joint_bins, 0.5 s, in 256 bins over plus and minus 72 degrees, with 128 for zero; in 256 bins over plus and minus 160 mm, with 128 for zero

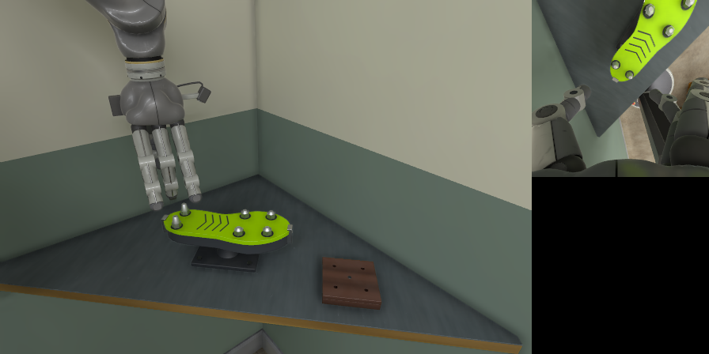R joints -85 38 -58 121 31 54 82, 421 269 189, 0 0 -100, -14 -99 0, 103, tips 0 -64 176, 30 118 163, 0 62 178, -30 124 157. Torso joints 876. Base. Camera 294 -288 461, 47 75 -47, 84 -54 -1

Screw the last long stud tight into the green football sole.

done
